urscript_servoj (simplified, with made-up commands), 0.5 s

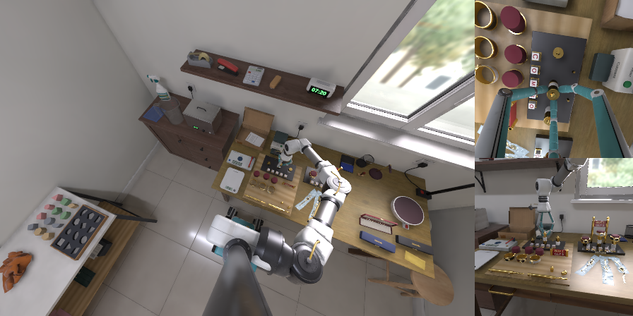R joints 74 24 -101 58 -95 66 -121, 615 -109 97, 1 0 -100, 93 -37 1, 26, tips 0 -21 198, 16 9 198, -16 9 199. Torso joints 503. Base. Camera 34 17 1256, 39 17 -91, 38 -92 0
servoj([1.2832, 0.4146, -1.7685, 1.0139, -1.6496, 1.1602, -2.1158])
rq_move(218)
set_thumb([0.000, -0.021, 0.198])
set_index([0.016, 0.009, 0.198])
set_middle([-0.016, 0.009, 0.199])
set_torso([0.503])
set_base([0.000, 0.000, 0.0000])

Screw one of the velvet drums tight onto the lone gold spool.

servoj([1.2979, 0.4231, -1.7673, 1.0387, -1.6492, 1.1729, -2.1014])
rq_move(175)
set_thumb([0.000, -0.037, 0.199])
set_index([0.032, 0.018, 0.199])
set_middle([-0.032, 0.018, 0.199])
